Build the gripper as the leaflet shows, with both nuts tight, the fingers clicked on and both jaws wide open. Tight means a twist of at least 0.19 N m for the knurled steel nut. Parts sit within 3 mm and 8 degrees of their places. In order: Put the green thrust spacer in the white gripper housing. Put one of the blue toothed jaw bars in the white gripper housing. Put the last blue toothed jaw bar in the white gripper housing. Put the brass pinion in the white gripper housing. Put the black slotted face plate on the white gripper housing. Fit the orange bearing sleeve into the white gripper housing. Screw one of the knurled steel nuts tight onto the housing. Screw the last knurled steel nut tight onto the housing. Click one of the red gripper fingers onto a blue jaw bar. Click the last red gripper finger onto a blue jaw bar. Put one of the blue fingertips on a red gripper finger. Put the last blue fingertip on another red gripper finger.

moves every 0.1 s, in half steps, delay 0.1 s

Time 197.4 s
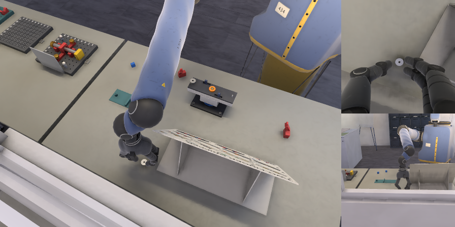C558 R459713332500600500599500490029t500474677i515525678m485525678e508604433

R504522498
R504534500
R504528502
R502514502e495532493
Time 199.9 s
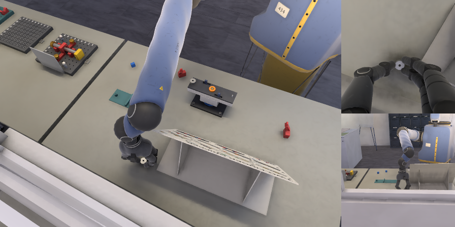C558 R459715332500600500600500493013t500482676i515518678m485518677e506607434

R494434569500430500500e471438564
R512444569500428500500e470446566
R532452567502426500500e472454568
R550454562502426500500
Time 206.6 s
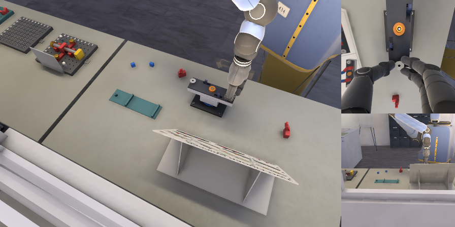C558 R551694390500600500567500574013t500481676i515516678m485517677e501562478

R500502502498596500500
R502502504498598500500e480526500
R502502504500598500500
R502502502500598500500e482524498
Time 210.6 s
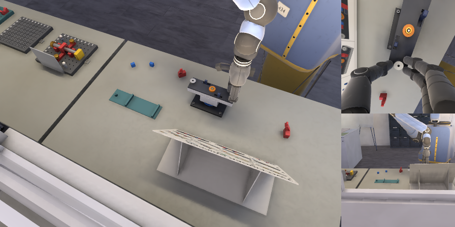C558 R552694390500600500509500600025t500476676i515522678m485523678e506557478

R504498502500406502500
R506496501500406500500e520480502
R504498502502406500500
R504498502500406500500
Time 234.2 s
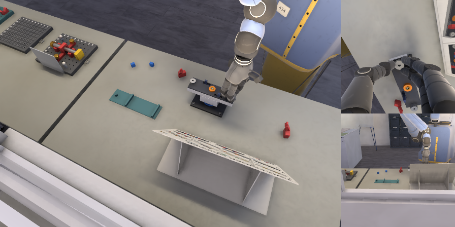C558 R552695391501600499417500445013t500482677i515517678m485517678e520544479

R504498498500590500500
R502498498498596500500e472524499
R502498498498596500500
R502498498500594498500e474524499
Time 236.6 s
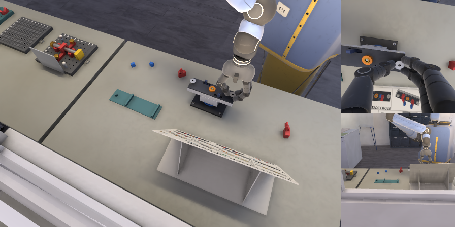C558 R551695391500600499582500443013t500482677i515517678m485517678e493572479

R504498502500594498500e486520500
R504498502500594498500
R504498500500596500500
R504498500500592500500t500508497i500494498m500494498e488520497
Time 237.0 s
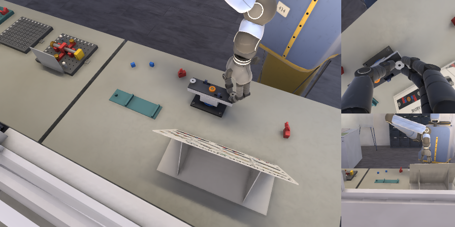C558 R551695392500600499533499406013t500482677i515517678m485517678e491575478

R504498500498582500500t500502500i500498500m500499500
R504498500498564500500t500499500i500501500m500501500
R502498500500534500500t500498500i500502500m500502500
Rt500496499i500503499m500503499
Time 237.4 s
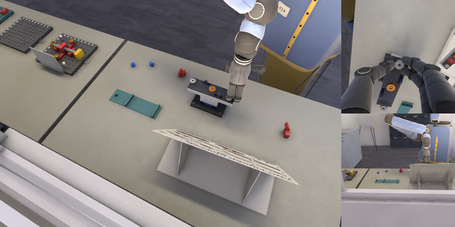C558 R552695392500600499470499405016t500480677i515519679m485519679e489579477

Rt500495500i500504500m500505500
R504498500t500495500i500504500m500504500
R504496500t500497500i500503500e502494504
R504492498t500499500i500501500e507482507
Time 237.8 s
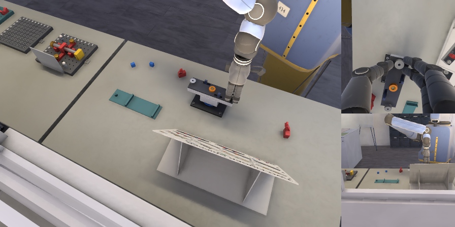C558 R552695392500600499468499405024t500476677i515522678m485522678e489580477

R504490498500492500500e515466508
R502492500500466500500t500501500e519462510
R502494500500440500500e513474510
R500498500500422500500
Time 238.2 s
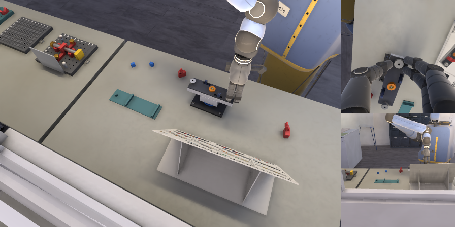C558 R552693392500600499486499401026t500475677i515523678m485523678e494571479

R500498500500412502500e509484505
R502498500500410502500
R504498498500412502500e510484503
R502498498502414502500e500498500
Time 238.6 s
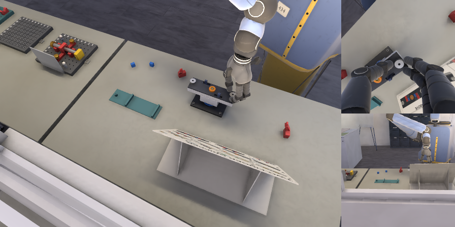C558 R551693391500600499550499413025t500476677i515523678m485523678e496567480

R502498500502410502500
R502498498500408502500
R502498498500408502500e510484503
R502498500502408502500
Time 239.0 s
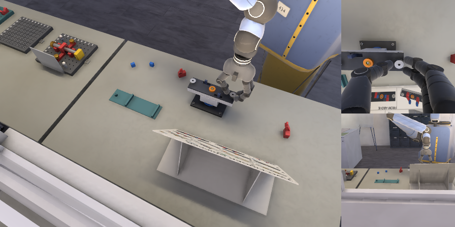C558 R551693391500600499594500465025t500476677i515523678m485523678e498566479

R504496498502406502500e514482500
R504498498500404500500
R504498498500404500500e515480504
R502498498500404502500
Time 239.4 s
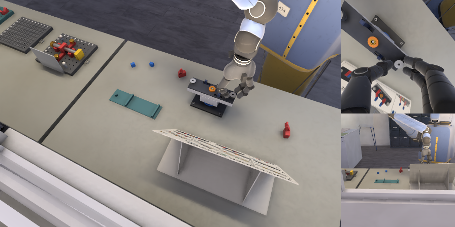C558 R551693391500600499596500527025t500476677i515523678m485523678e500563480

R504496498500404502500
R504498500500404502500e518480500
R504498500500402502500
R506496499500402502500e520480500
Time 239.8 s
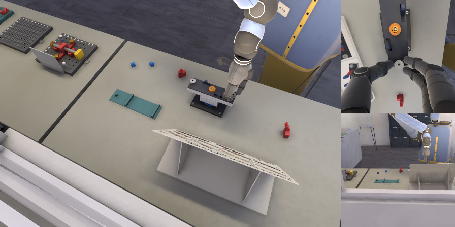C558 R551693390500600499544501590025t500476677i515523678m485523678e506556479

R504498500500404500500
R504498500500408500500e518482500
R504502500500418502500
R506504499500438502500t500505500i500495500m500495500
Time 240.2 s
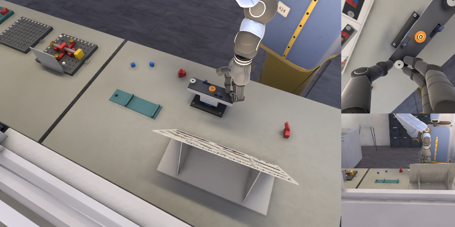C558 R552693390500600499482501598025t500476677i515523678m485523678e509552480

R504504500500468500500
R502502500500490500500t500505500i500494500m500495500
Rt500505500i500494500m500494500
Rt500500499i500494500m500499500
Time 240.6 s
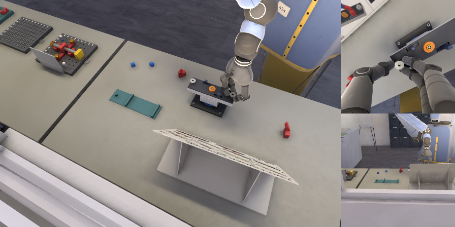C558 R552695390500600499454501589016t500480677i515519678m485519678e511551479

Rt500506498i500496498m500496498
Rt500513495i500491496m500490496
R504498500500508500500t500515494i500491495
R502498500500532500500i500490496m500489496
R502498500500558500500e486514502
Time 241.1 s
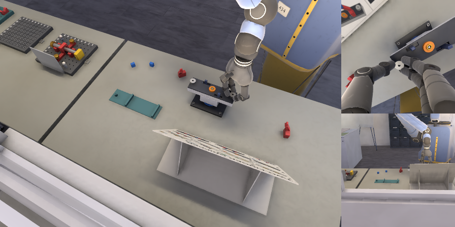C558 R552695390500600499456501590013t500482676i515517678m485517678e511551479

R500496500500578500500i500489496
R500496500500590500500t500516493i500488495m500487495e478522501
R500498500498594498500t500518493i500486495m500486495
R500498502498594498500t500519492m500485494e476524501
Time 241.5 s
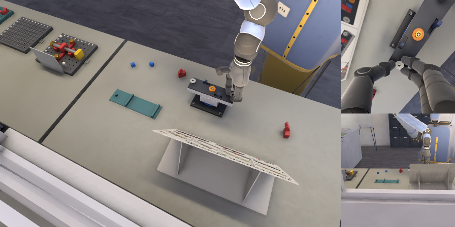C558 R551695390500600499510501599013t500482676i515517678m485517678e507555479

R500496502500594500500
R502496502500594500500
R502496502500594500500e480524500
R500498502500594498500
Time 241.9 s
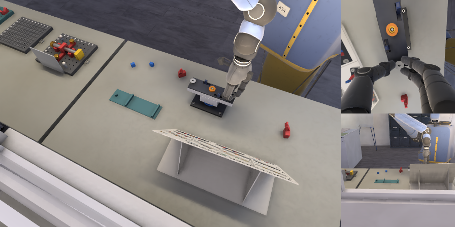C558 R551695391500600499579501561012t500482676i515516678m485517678e501561479

R502496502500594498500e482522500
R502496502500594500500
R502498502500594500500e484522500
R502496502500594500500
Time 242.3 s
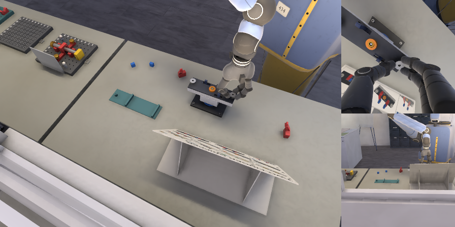C558 R551695391500600499600500502012t500482676i515516678m485517678e499565479

R504496502498594500500e484522500
R504498502498594500500i500485494
R504496502500594498500e484522500
R504496502500594498500
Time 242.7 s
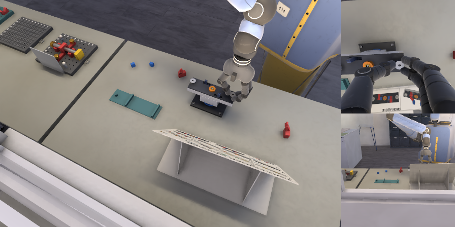C558 R551695392500600499576499436012t500483676i515517678m485516678e495569479

R504498502500596500500e486520498
R504496500500596500500
R506496499500594500500e488520497
R504496500498588498500
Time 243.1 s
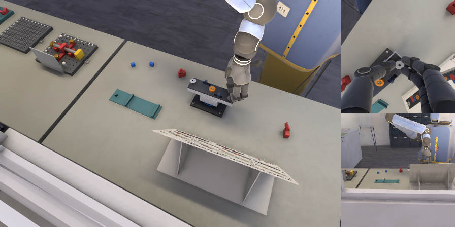C558 R552695392500600499514499401012t500483676i515517678m485516678e493574478

R504496500498576500500
R504496498500554500500m500487495e496510497
R504498498500526500500
hold
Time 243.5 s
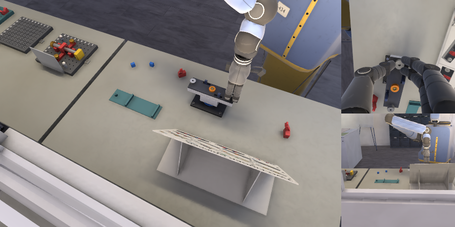C558 R552695392500600499458499409011t500482676i515516678m485517678e491577478

hold
Rt500515494i500490496m500488496
Rt500506498i500496499m500495499
Rt500499500i500501500m500501500
Rt500498500i500502500m500502500
Rt500497500i500503500m500503500
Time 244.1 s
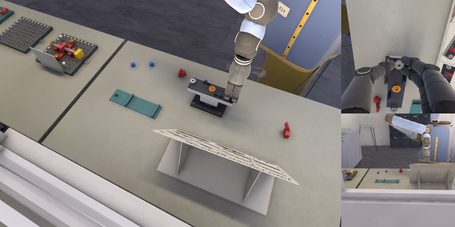C558 R552695392500600499457499410016t500480677i515517678m485518678e491577478

Rt500497500i500504500m500504500
Rt500496500i500505500m500504500
Rt500496500i500505500
Rt500496500i500503500
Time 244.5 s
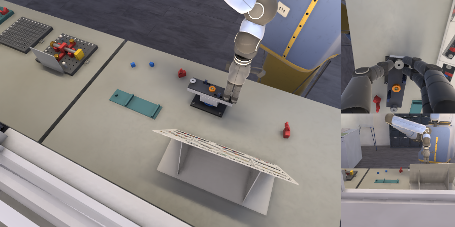C558 R552695392500600499457499410023t500477677i515522678m485522678e491577478

Rt500499500i500501500
hold
R502494500t500501500
R502490500500498500500t500501500
R502490500500478500500
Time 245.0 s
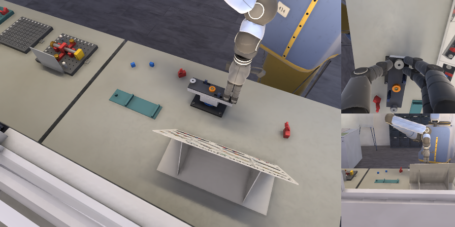C558 R552694392500600499457499410026t500475677i515523678m485523678e491577478

R502494500500454502500
R502496500502430502500e508484501
R502498500502412502500
R502498498500406502500e509482505
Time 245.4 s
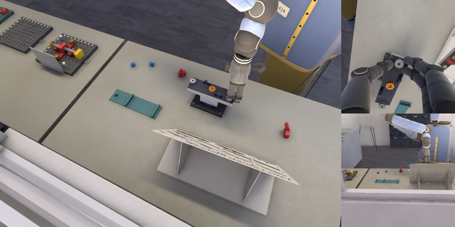C558 R552693392500600499497499400025t500475677i515523678m485523678e493573478

R500498500500404500500
R502496500502404500500e511482505
R502498498502406502500
R502502496500418502500
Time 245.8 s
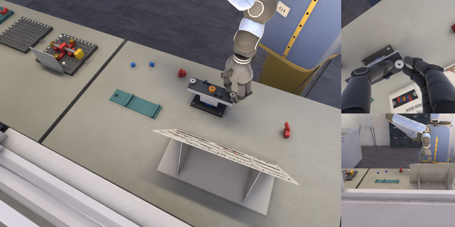C558 R551693392500600499565499424025t500475677i515523678m485523678e496569479

R500504498500436502500e504492502
R500504500500464500500
R504502500500488500500t500503500i500496500m500496500
Rt500505500i500494500m500495500
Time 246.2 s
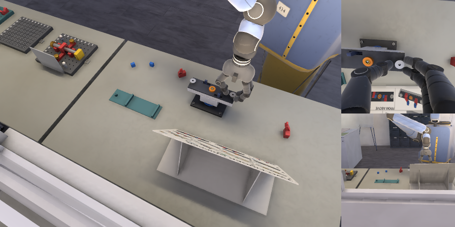C558 R551694391500600499589499454025t500475677i515523678m485523678e496568479

Rt500505500m500495500
R502498500t500505500i500494500m500495500
Rt500501500i500499500m500494500
Rt500504498i500495498m500496498
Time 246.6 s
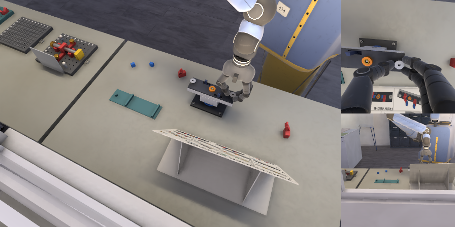C558 R551695391500600499589499455016t500480677i515519679m485518679e496568479

Rt500516493i500486494m500488495
Rt500527487i500478490m500480490
R502498500500502500500t500530484i500475488m500477489
R502498500500520500500t500529485i500474489
R504496500498542502500
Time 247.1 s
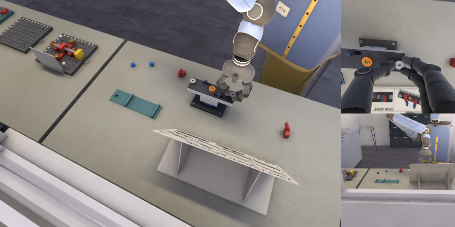C558 R551695391501600499588499452011t500483676i515517677m485516677e496569479

R504496500498552502500t500524489i500480492m500481492e494508499
R504496500500556500500t500522489i500481492m500483493
R504496500500556500500t500525488i500478491m500481492
R504498502500556500500t500528485i500476489m500479491e492512501
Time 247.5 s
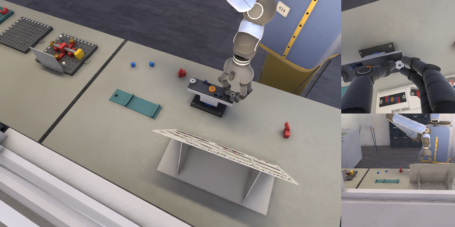C558 R551695391500600499563499422011t500483676i515517678m485515677e494571479

R504498502500556500500
R504496500500556500500
R502498500500552500500i500478490m500477490e490512501
R500498498500546500500
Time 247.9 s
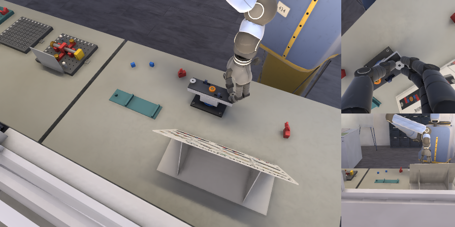C558 R552695392500600499527499404010t500483676i515514677m485517678e493573478

R500498498500538500500t500528485i500481491m500475488
R498498498500532500500
R498496498500524500500
R496496498500516500500i500484492m500473488
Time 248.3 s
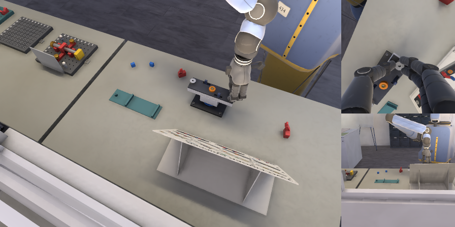C558 R552695392500600499503499400010t500483676i515512677m485518678e492575478

R496496498500510500500
Ri500487493
hold
hold
